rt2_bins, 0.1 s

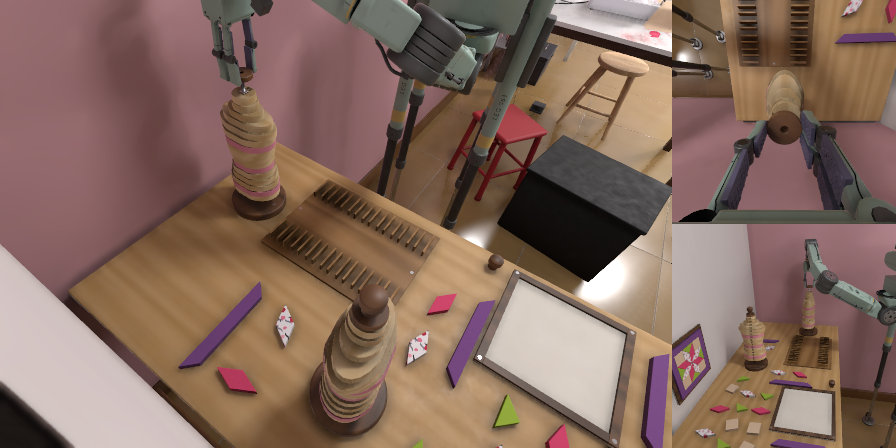R 604 -353 352, 0 0 -100, 98 -19 0, 42. Base. Camera 1150 76 695, -61 -23 -76, -42 91 6

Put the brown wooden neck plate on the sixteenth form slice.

0 130 128 126 128 128 128 187 128 128 128
